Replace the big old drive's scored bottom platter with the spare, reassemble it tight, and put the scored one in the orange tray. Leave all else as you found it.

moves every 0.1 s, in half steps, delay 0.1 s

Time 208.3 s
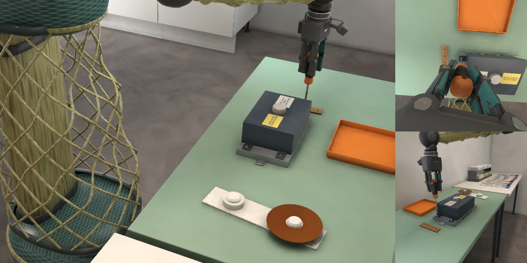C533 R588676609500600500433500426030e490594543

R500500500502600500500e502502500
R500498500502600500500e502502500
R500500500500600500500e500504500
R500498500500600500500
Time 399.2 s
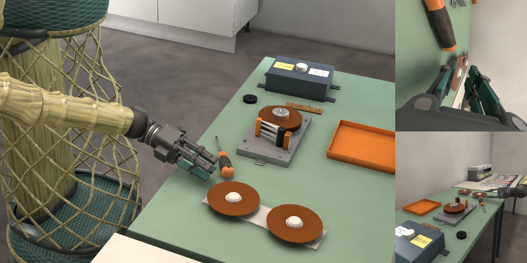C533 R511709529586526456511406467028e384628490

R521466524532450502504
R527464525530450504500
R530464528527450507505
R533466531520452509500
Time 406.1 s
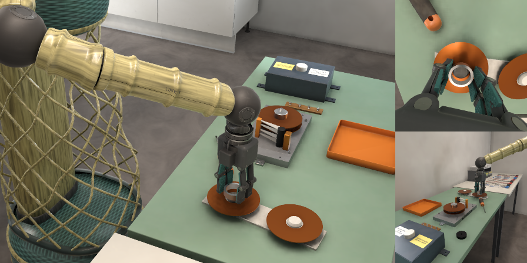C533 R528710508500600500575500434046e417607491

R500508502
R500508502
R500508500
R500508500
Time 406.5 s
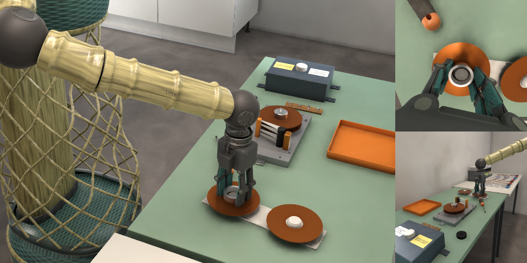C533 R528713508500600500575500434046e418608491

hold
R500498502
hold
hold
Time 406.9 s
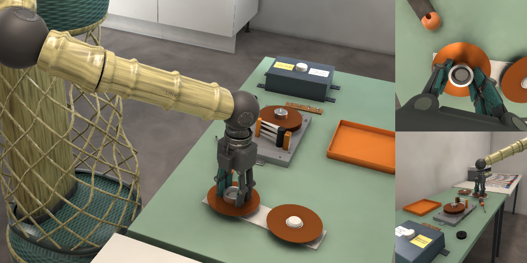C533 R527713508500600500575500434046e418608491

hold
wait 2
R502500500500500500517
hold
hold
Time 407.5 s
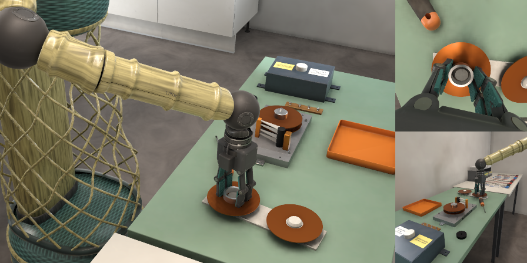C533 R528713508500600500575500434051e418608491

hold
R500486502
R500466502500498498500
R499456512503490486490
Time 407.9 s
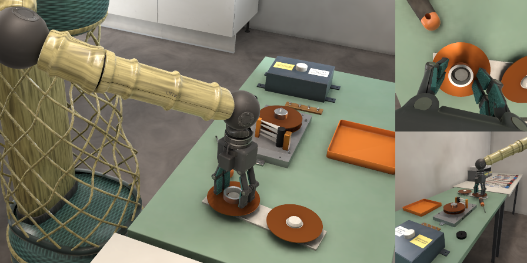C533 R528712508500600500575500434064e418607491

R497460528512478468500
R494470540520470455486e406508480
R493480546523468448500e397520484
R495486552524470446494
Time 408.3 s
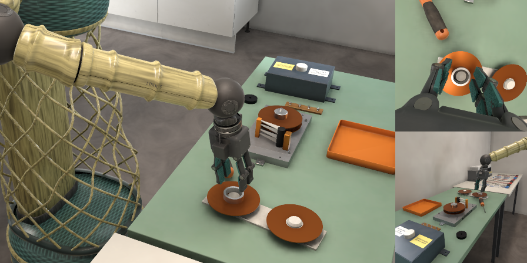C533 R527704513520598509583488445048e405605488

R497490559524474446500
R498490564524480446495
R495494567524484446500
R495496567521488452493
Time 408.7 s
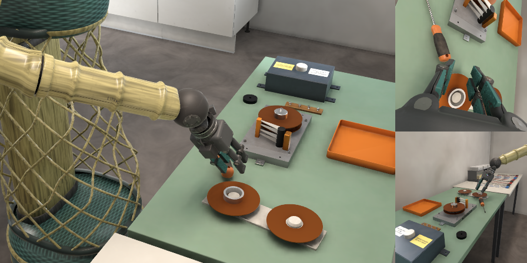C533 R527701525552580532583463458036e388610486

R500500564517496459500
R503502563516500463493
R502506573511506464500
R505508586505514462495
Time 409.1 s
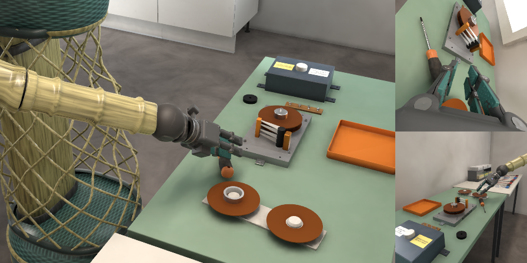C533 R527701539571555543570444456022e379619488

R509508585500516467500
R509508568497514479500e537506501
R510506558496514484494e550494498
R513508563487520484500e569498503
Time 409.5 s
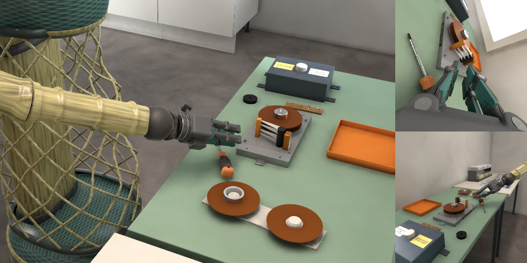C533 R528702555586537536551431449017e382626490

R518510577479526484500e588514512
R524512584473532485500e605536525
R529516588467534485500e614560539
R534514587458534485500e620576555
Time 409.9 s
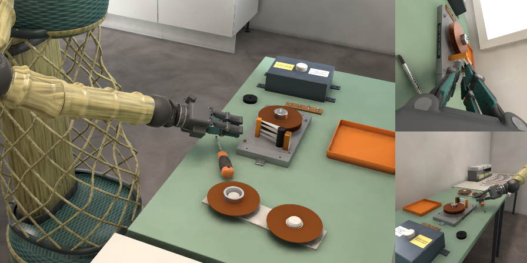C533 R532704570595529514533418452011e400629492

R533512589454534484500e624588573
R535508589451532483500e622590587
R536506586450530485500e616586596
R530504569460524488500e588568582
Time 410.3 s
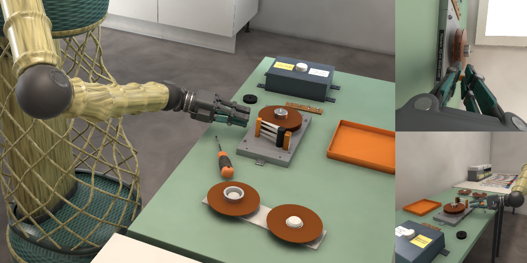C533 R540707589597518483513404477011e426646506

R523502549471516491500
R510500525485508494500
hold
hold
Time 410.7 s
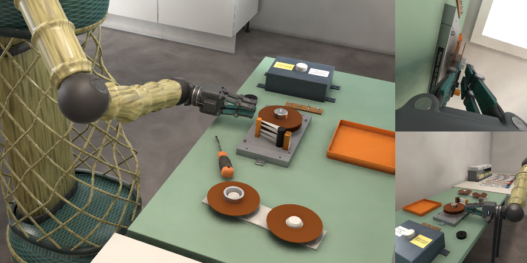C533 R545708600595505468505400498011e440656520

hold
R508504500500498500500
R513510499
R515508498
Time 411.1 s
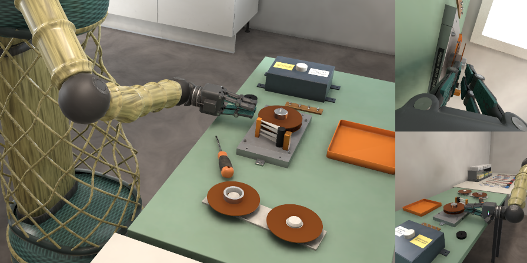C533 R545708600595505469505400498011e440656520

R515504498
R517500496
R518498494
R518498494
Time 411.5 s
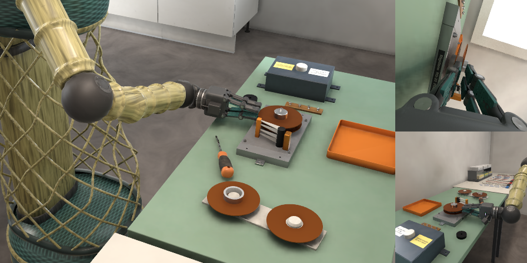C533 R549709599595505469505400498011e442656521

R514498495
R509498498
hold
hold
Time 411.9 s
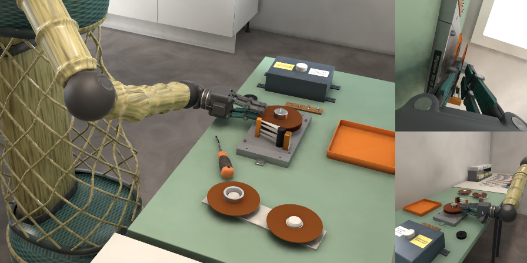C533 R552709598595505469505400498011e443655521

R500500500500500500488
hold
hold
hold
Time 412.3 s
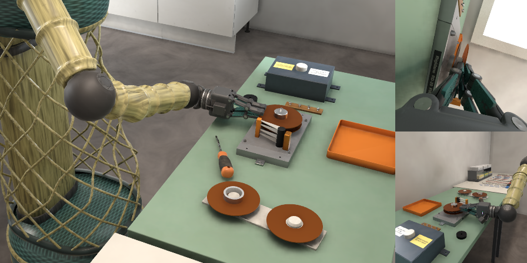C533 R552709598595505469505400498001e443655521

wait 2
R500496502
R500494502
R500490500
R498490500
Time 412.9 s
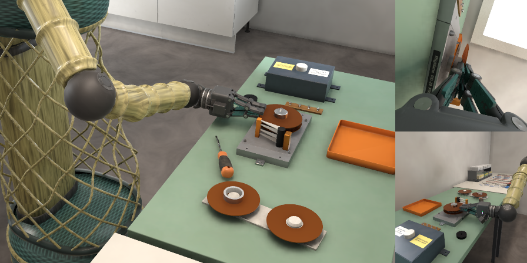C533 R552708598595505469505400498001e443655521

R500490500
R500490502
R500490502
R500490500
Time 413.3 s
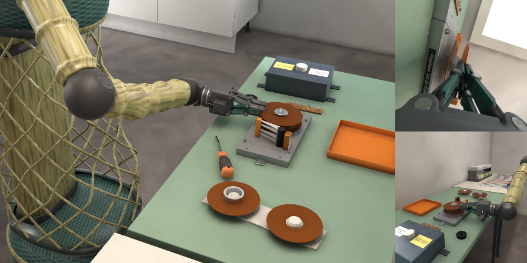C533 R552706598595505469505400498001e443654520

R500490500
R500490502e495500497
R500492502
hold
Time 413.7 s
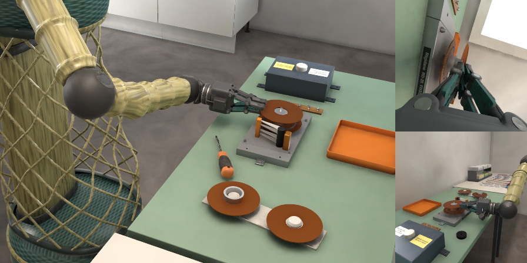C533 R552704598595505469505400498001e443653519

hold
hold
R500482500
R497464495
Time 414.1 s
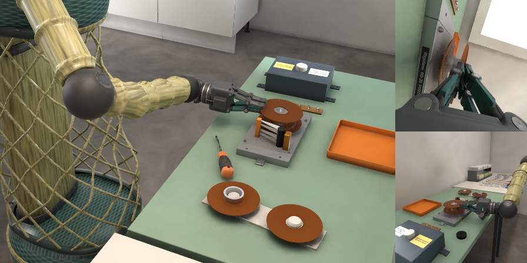C533 R552704598595505469505400498001e443653519

R488456472500506500500
R474458446498514500500
R463466418498518500500e452482461
R455480400500522500500e439484458
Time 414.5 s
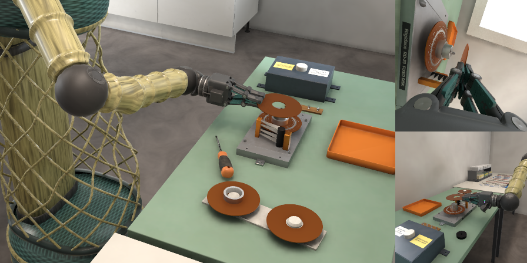C533 R548694589593506463505400498001e440648514

R453494393500522498500e436486461
R453504393500522498500e437484463
R452512395498520500500e438486468
R452518395498520500500e438486470
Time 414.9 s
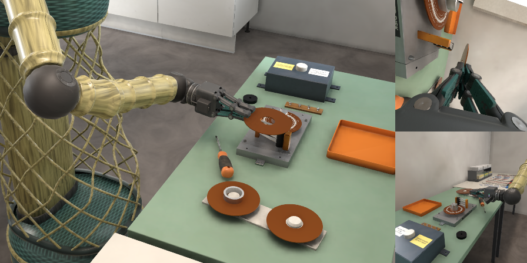C533 R537694566586506449505400497001e426645506

R452526395500518500500e439486472
R454530396500516500500e440488476
R456534398500516500500e445490480
R457538400500516500500e452492486
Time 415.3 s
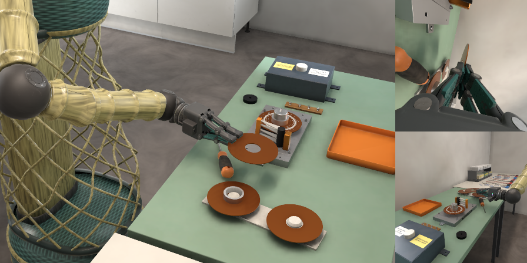C533 R527700543578506438505400497001e412641499

R462540408500516500500e459496490
R466538415500516500500e467500494
R475528438500514500500
R484518459500510500500
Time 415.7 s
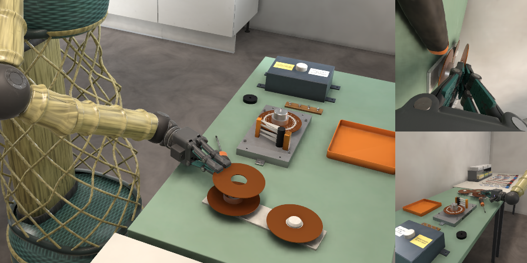C533 R519708523571505429504400496001e403640497

R492508482
hold
hold
hold
R502508500
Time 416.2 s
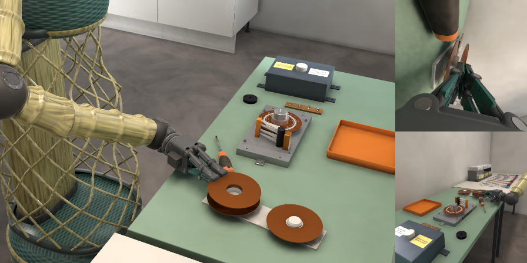C533 R517710519568506427504400496001e401640496

R502514500
R501512502
R501504502500500500510
R500498500500500500506
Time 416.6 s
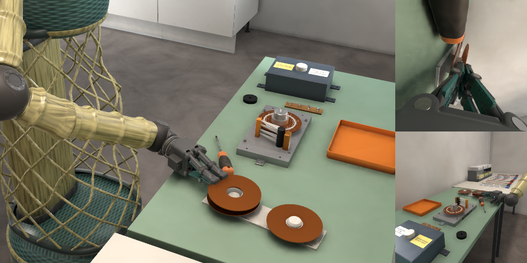C533 R517712519568505427504400496001e402641497

R500498500
hold
hold
hold
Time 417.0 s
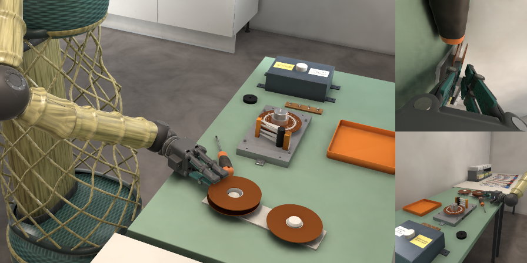C533 R517712519568505427504400496012e402641497

R498500501
R497500503
hold
R499500504
R492500508
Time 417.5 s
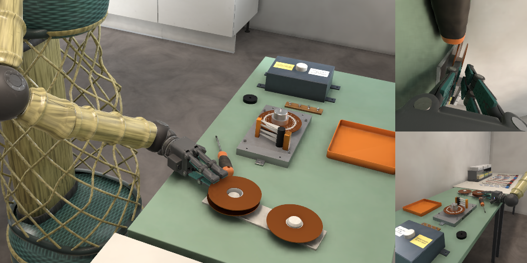C533 R517712520568505427504400496012e402641497

R485498517500500500504
R479492526502498499500
R477484533509492496509
R488474532524478494500
